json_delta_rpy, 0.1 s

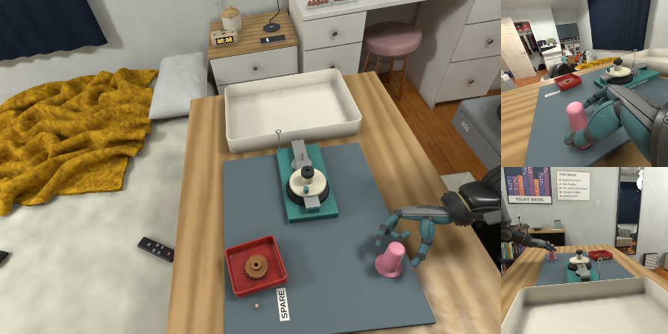R 453 244 69, 56 59 -58, 73 -69 0, 37, tips 13 4 105, 13 71 105, 5 36 62. Base. Camera 669 484 634, 6 -66 -75, -99 7 -14

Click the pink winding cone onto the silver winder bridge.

{"arm": {"grip": 0.36, "thumb": {"thumb_x": 0.0, "thumb_y": 6.5, "thumb_z": 0.1}, "index": {"index_x": 0.1, "index_y": -7.6, "index_z": 0.0}, "middle": {"middle_x": -0.9, "middle_y": 0.0, "middle_z": -1.4}}}
